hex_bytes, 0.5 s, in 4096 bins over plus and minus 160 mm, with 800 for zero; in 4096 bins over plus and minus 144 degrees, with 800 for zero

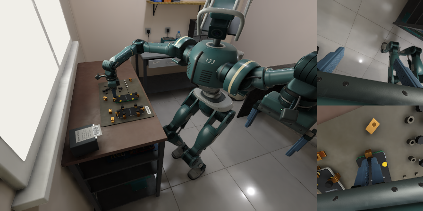R -274 592 845, 1 100 1, -24 0 97, 8. L 332 331 288, 0 100 0, -54 0 84, 110. Base. Camera 649, 2 62 78, 100 -4 0

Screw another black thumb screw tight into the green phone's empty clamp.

8008008008007FEB93EAA800800800800800800000800800800
